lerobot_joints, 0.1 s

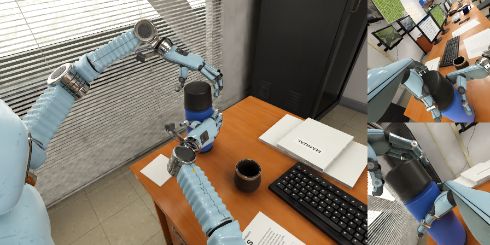R joints 81 38 -58 104 4 -50 144, 691 149 140, 15 94 -30, 99 -15 4, 101, tips 17 32 127, 25 149 126, 7 150 127, -11 150 122, -27 143 105. L joints 112 69 -65 67 119 -69 -28, 700 147 255, -1 2 -100, -58 81 2, 108, tips 16 -18 123, 25 -153 127, 6 -154 127, -12 -153 122, -28 -156 103. Torso joints 178. Camera 294 -348 618, 45 66 -61, 78 -61 -9
{"right_j1.pos": 80.9, "right_j2.pos": 37.6, "right_j3.pos": -58.4, "right_j4.pos": 103.8, "right_j5.pos": 4.3, "right_j6.pos": -49.8, "right_j7.pos": 144.4, "right_grip.pos": 93, "right_thumb_x.pos": 16.7, "right_thumb_y.pos": 32.3, "right_thumb_z.pos": 127.3, "right_index_x.pos": 25.4, "right_index_y.pos": 148.6, "right_index_z.pos": 126.1, "right_middle_x.pos": 7.0, "right_middle_y.pos": 150.0, "right_middle_z.pos": 126.6, "right_ring_x.pos": -11.1, "right_ring_y.pos": 149.5, "right_ring_z.pos": 122.0, "right_little_x.pos": -27.0, "right_little_y.pos": 143.2, "right_little_z.pos": 105.5, "left_j1.pos": 112.2, "left_j2.pos": 68.8, "left_j3.pos": -65.0, "left_j4.pos": 67.2, "left_j5.pos": 119.2, "left_j6.pos": -69.4, "left_j7.pos": -28.0, "left_grip.pos": 100, "left_thumb_x.pos": 16.0, "left_thumb_y.pos": -18.2, "left_thumb_z.pos": 123.5, "left_index_x.pos": 24.8, "left_index_y.pos": -153.2, "left_index_z.pos": 126.6, "left_middle_x.pos": 6.2, "left_middle_y.pos": -153.5, "left_middle_z.pos": 126.9, "left_ring_x.pos": -11.6, "left_ring_y.pos": -153.4, "left_ring_z.pos": 122.4, "left_little_x.pos": -28.5, "left_little_y.pos": -156.0, "left_little_z.pos": 102.9, "t1.pos": 178.1}

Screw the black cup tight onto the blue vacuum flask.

{"right_j1.pos": 80.6, "right_j2.pos": 37.4, "right_j3.pos": -58.5, "right_j4.pos": 103.6, "right_j5.pos": 4.0, "right_j6.pos": -49.6, "right_j7.pos": 144.6, "right_grip.pos": 79, "right_thumb_x.pos": 15.0, "right_thumb_y.pos": 54.6, "right_thumb_z.pos": 128.5, "right_index_x.pos": 23.5, "right_index_y.pos": 120.7, "right_index_z.pos": 130.1, "right_middle_x.pos": 6.6, "right_middle_y.pos": 132.9, "right_middle_z.pos": 128.1, "right_ring_x.pos": -10.3, "right_ring_y.pos": 144.3, "right_ring_z.pos": 123.1, "right_little_x.pos": -25.4, "right_little_y.pos": 137.2, "right_little_z.pos": 108.4, "left_j1.pos": 116.5, "left_j2.pos": 74.9, "left_j3.pos": -71.6, "left_j4.pos": 84.5, "left_j5.pos": 102.3, "left_j6.pos": -59.4, "left_j7.pos": 5.7, "left_grip.pos": 100, "left_thumb_x.pos": 15.5, "left_thumb_y.pos": -20.2, "left_thumb_z.pos": 125.5, "left_index_x.pos": 24.8, "left_index_y.pos": -153.2, "left_index_z.pos": 127.6, "left_middle_x.pos": 6.2, "left_middle_y.pos": -154.2, "left_middle_z.pos": 126.8, "left_ring_x.pos": -11.6, "left_ring_y.pos": -153.8, "left_ring_z.pos": 122.3, "left_little_x.pos": -27.7, "left_little_y.pos": -154.7, "left_little_z.pos": 104.2, "t1.pos": 178.0}
